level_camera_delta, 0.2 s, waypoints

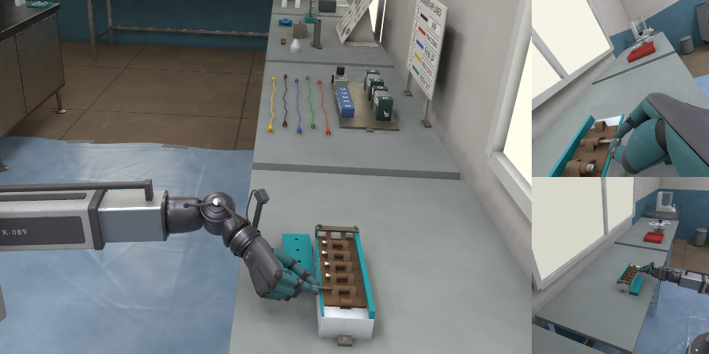R 111 645 864, 91 42 -4, -7 4 -100, 0, tips 16 40 121, 16 59 122, 7 33 70, -8 29 64, -17 31 57. Base. Camera 1583, 2 44 90, 100 -4 0

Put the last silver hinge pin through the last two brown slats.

R506500500t502512496i501490497m500500500r500500499l501500501 B500500500
